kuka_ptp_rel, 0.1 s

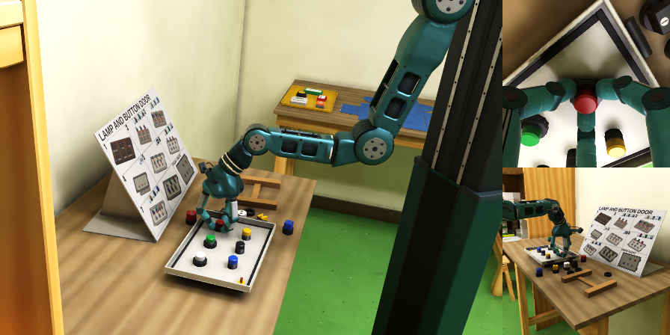R joints 24 8 85 8 -54 168, 466 -156 44, 0 1 -100, -97 24 0, 20, tips 0 -20 152, 16 9 151, -15 9 151. Torso joints 844. Base. Camera 861 839 696, -38 -82 -42, -92 38 9

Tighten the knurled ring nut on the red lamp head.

PTP_REL {A1 0.04, A2 -0.04, A3 0.07, A4 0.04, A5 -0.03, A6 -0.04}
GRIP(6.6)
SET_middle({middle_x 0.1, middle_y -1.0, middle_z -0.3})
